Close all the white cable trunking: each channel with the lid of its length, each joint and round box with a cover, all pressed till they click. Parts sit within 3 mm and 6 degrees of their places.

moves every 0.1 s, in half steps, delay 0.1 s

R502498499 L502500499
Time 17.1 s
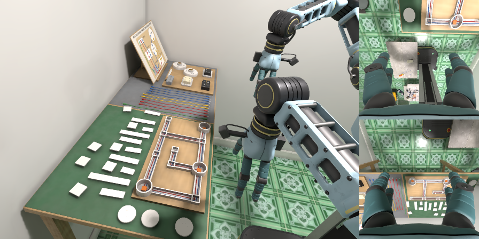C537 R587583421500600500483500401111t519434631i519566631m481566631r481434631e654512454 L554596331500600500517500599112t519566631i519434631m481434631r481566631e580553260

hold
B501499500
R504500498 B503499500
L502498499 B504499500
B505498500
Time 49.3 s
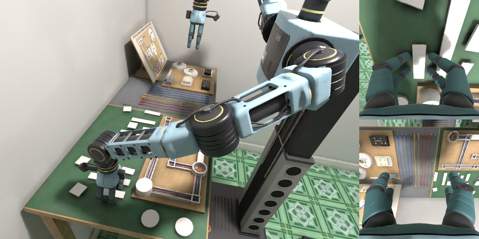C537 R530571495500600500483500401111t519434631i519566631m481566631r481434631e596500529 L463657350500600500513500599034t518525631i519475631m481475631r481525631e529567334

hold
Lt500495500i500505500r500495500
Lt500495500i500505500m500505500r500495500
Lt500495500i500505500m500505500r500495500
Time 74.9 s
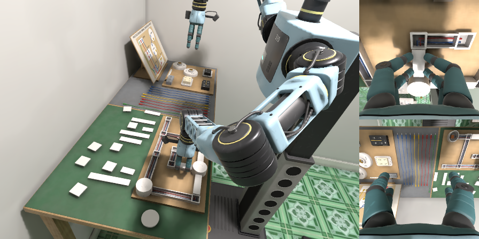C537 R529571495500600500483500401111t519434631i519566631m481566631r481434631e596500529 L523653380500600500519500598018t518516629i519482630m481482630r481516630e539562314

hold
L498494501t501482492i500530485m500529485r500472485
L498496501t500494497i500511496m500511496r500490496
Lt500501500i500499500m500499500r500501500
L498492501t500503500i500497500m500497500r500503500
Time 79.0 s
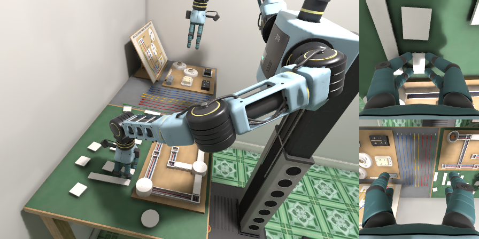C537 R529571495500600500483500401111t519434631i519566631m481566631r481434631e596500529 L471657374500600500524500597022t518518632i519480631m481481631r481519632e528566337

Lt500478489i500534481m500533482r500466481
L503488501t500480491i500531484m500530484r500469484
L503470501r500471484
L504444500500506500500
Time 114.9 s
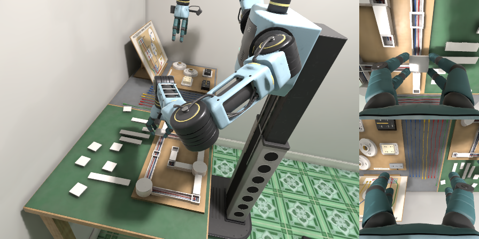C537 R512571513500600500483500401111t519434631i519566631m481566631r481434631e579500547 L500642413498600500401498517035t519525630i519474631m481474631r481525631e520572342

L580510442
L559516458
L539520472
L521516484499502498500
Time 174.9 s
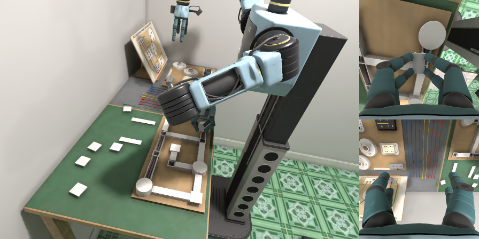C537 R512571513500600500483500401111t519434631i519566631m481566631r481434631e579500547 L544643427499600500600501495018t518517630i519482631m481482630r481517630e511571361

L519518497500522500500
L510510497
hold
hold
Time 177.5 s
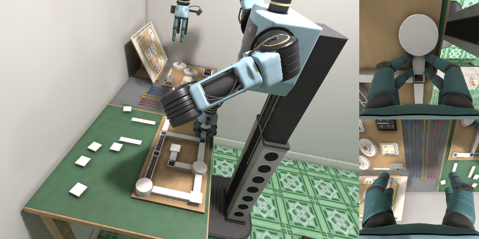C537 R513571513500600500483500401111t519434631i519566631m481566631r481434631e579500547 L548653427499600500598501481018t518516630i519482631m481482630r481516630e512574364

L500522496
L500508496t501478489i500536479m500535480r500467480
L500494496t501477489i500537478m500536479r500465479
L500492496
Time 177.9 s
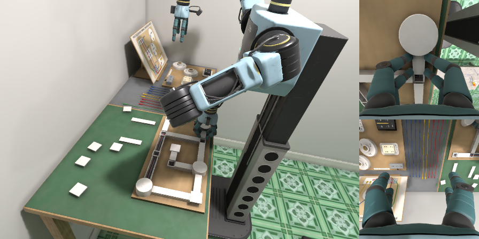C537 R512571513500600500483500401111t519434631i519566631m481566631r481434631e579500547 L548653427499600500598501481018t519516629i519482630m481482630r481516630e512574364

L501492497
hold
L501494497
hold
Lt500482492i500529486m500528486r500473486
L501496497t500494498i500510497m500510497r500490497
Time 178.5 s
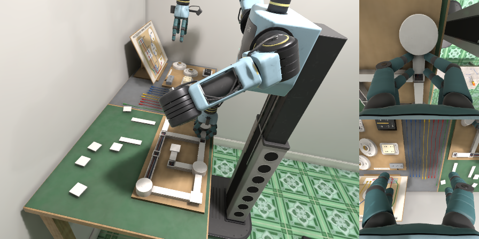C537 R512571513500600500483500401111t519434631i519566631m481566631r481434631e579500547 L548652427499600500598501481019t519517630i519482631m481482630r481517630e512574364

L501500497t500501500i500499500m500499500r500501500
Lt500503500i500497500m500497500r500503500
L501496497t500500499i500500499m500500499r500500499
L499478498500498500500t500501500i500499500m500499500r500501500
L494460497502492499500t500509500i500492500m500491500r500509500
L480450493502480499500t500513501i500488500m500487500r500513500
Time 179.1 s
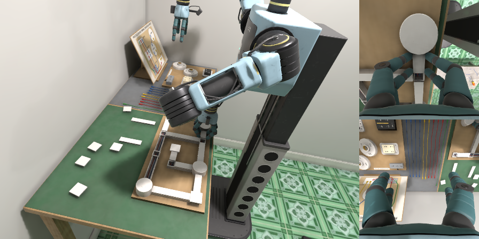C537 R512571513500600500483500401111t519434631i519566631m481566631r481434631e579500547 L548651426500600500598500482023t519519630i519479631m481480630r481519630e512574363

L464454488500466500500m500490500
L438466482500456500500i500494500r500507500
L415480478500454500500
L399490474500454500500
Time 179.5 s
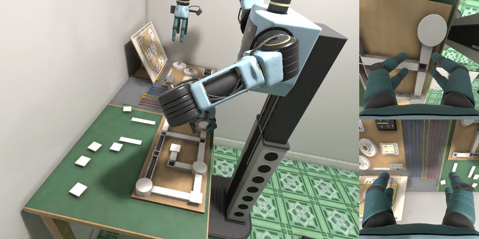C537 R512571513500600500483500401111t519434631i519566631m481566631r481434631e579500547 L542643425500600501600500499047t519531631i519469631m481469631r481531630e511569357

L391496471500454500500
L388500470498452501500
L388500470498452501500
L388500470498452501500
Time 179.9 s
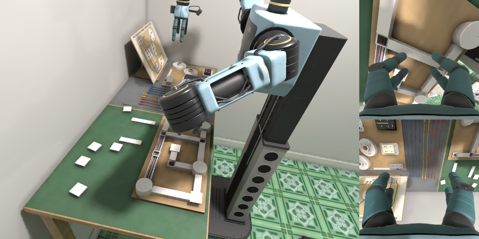C537 R512571513500600500483500401111t519434631i519566631m481566631r481434631e579500547 L523642420500600500596499527048t519532631i519468631m481468631r481532631e513564348

L388498470501454502500
L387498469501454502500
L387500469501454502500
L386500471501454502500
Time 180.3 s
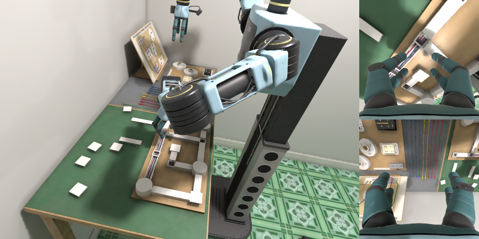C537 R512571513500600500483500401111t519434631i519566631m481566631r481434631e579500547 L503642415501600500585499553048t519532631i519468631m481468631r481532631e514561344

L386498471499454503500
L388498470499454503500
L389498472499454503500
L389498472501454502500
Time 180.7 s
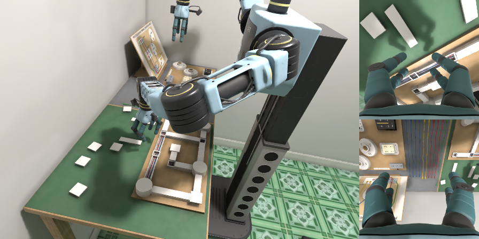C537 R512571513500600500483500401111t519434631i519566631m481566631r481434631e579500547 L482642410501600500566499575048t519532631i519468631m481468631r481532631e513561345

L391500471501454502500
L401504474499452503500
L418510479499454503500
L442518486499462503500
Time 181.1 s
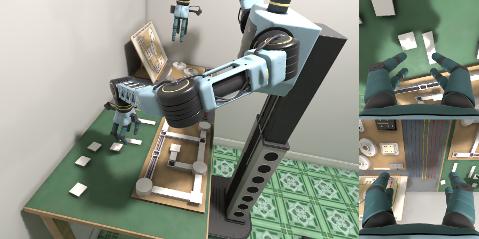C537 R512571513500600500483500401111t519434631i519566631m481566631r481434631e579500547 L463643405501600501542499591048t519532631i519468631m481468631r481532631e511562350

L463524491499470503500
L481520494
hold
L502502499
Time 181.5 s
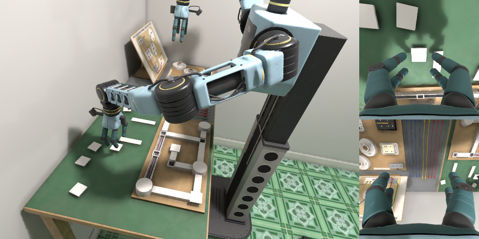C537 R512571513500600500483500401111t519434631i519566631m481566631r481434631e579500547 L454646402501600501523499597048t519532631i519468631m481468631r481532631e509564356

hold
hold
L502498499500500500500
hold
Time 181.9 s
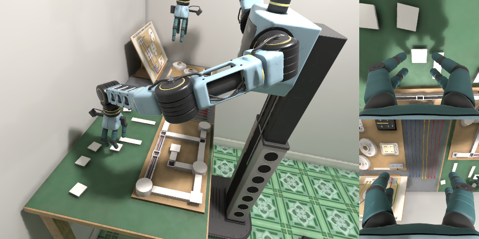C537 R512571513500600500483500401111t519434631i519566631m481566631r481434631e579500547 L454647402500600500523500597048t519532631i519468631m481468631r481532631e509564356

L502508499
L502524499
L502538499500498500500
L502542499
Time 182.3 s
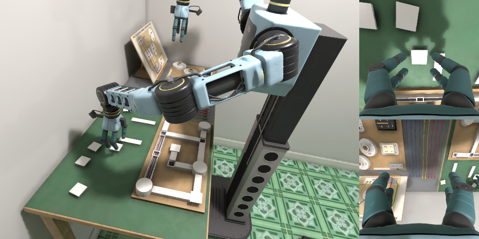C537 R512571513500600500483500401111t519434631i519566631m481566631r481434631e579500547 L454649402500600500522500597048t519532631i519468631m481468631r481532631e509565357

L503538501
L502528499
L503518501
hold
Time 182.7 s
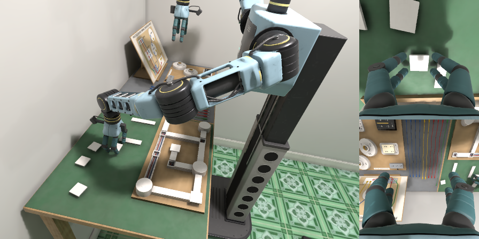C537 R512571513500600500483500401111t519434631i519566631m481566631r481434631e579500547 L454656403500600500522500598048t519532631i519468631m481468631r481532631e510568360

hold
hold
Lt500495500i500505500m500505500r500495500
hold
Li500505500
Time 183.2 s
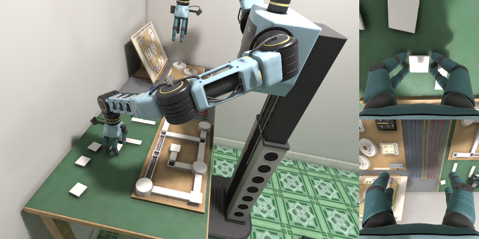C537 R512571513500600500483500401111t519434631i519566631m481566631r481434631e579500547 L454656403500600500522500598044t519530631i519470631m481470631r481531631e510569361

Lt500496500i500505500m500504500r500496500
Lt500499500i500502500m500502500r500498500
Lt500496499i500507498m500507499r500493499
Lt500492498i500513496m500512497r500488497
Lt500491498i500515496m500514497r500486497
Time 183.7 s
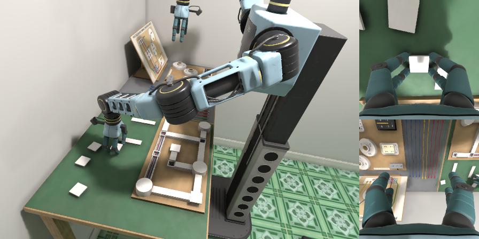C537 R512571513500600500483500401111t519434631i519566631m481566631r481434631e579500547 L454656403500600500522500598037t519527631i519473631m481473631r481527631e510569361

L502492499
L502480499
L504460500
L511442499
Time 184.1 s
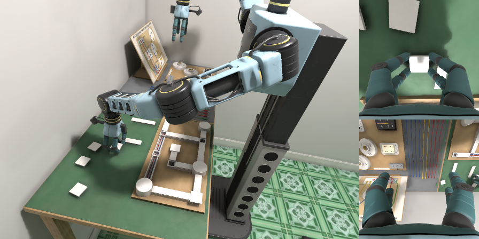C537 R512571513500600500483500401111t519434631i519566631m481566631r481434631e579500547 L454655403500600500522500598035t519526630i519475630m481475631r481526631e510568360

L526434502
L543440504
L568456508
L591476512
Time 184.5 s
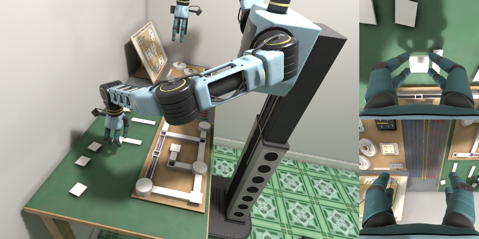C537 R512571513500600500483500401111t519434631i519566631m481566631r481434631e579500547 L457645403499600500522500598035t519526630i519475630m481475631r481526631e510563353

L609492515499498498500
L619498517
L623500517e517496465
L626500517501498497500
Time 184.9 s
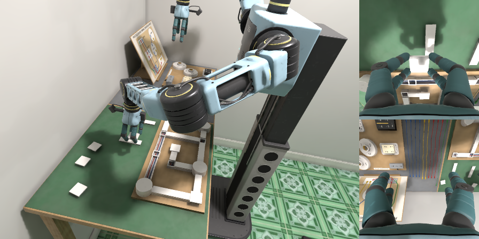C537 R512571513500600500483500401111t519434631i519566631m481566631r481434631e579500547 L474642406499600500521500598035t519526630i519475630m481475631r481526631e513562345

L629502518
L629502518
L628500517
L627500519
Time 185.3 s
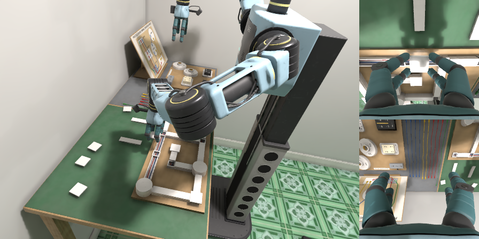C537 R512571513500600500483500401111t519434631i519566631m481566631r481434631e579500547 L496642409499600500520500598035t519526630i519475630m481475631r481526631e517562340

L626500517499498498500
L626500517
L626500517
L626500517
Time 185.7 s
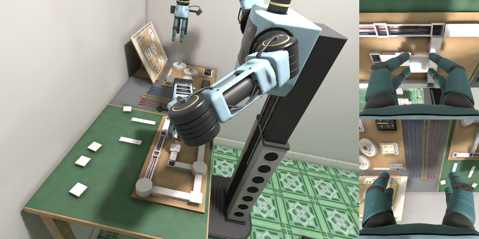C537 R512571513500600500483500401111t519434631i519566631m481566631r481434631e579500547 L518642413499600500519500598035t519526630i519475630m481475631r481526631e518566339

L617502518501498497500e500534530
L602504515
L579510511
L557518508
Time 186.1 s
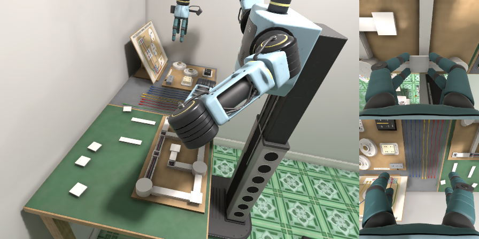C537 R512571513500600500483500401111t519434631i519566631m481566631r481434631e579500547 L538642416500600500518500598035t519526630i519475630m481475631r481526631e519572344

L536518503500500500500
hold
hold
hold
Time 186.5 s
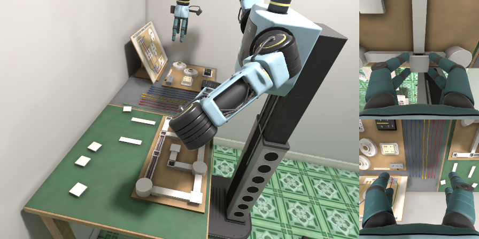C537 R512571513500600500483500401111t519434631i519566631m481566631r481434631e579500547 L546645417500600500518500598035t519526630i519475630m481475631r481526631e520576347

hold
L501506497
L501512497
L501518497
L502520499
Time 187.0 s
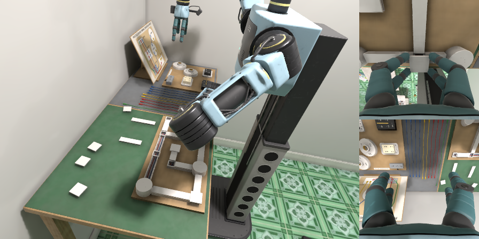C537 R512571513500600500483500401111t519434631i519566631m481566631r481434631e579500547 L546646417500600500518500598035t519526630i519475630m481475631r481526631e520576347

L502520499
L502518499
L502518499i500512497m500513496r500487496
L502516499
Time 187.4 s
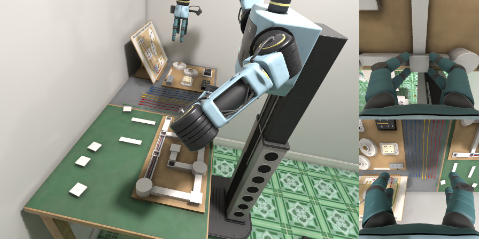C537 R512571513500600500483500401111t519434631i519566631m481566631r481434631e579500547 L546650417500600500518500598035t519526630i519475630m481475631r481526631e521578347

L502510499
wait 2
Lt500494499i500510498m500510498r500490498
L502502499t500498499i500503499m500503499r500497499
Lt500501500i500499500m500499500r500501500
L502498499t500503500i500497500m500497500r500503500
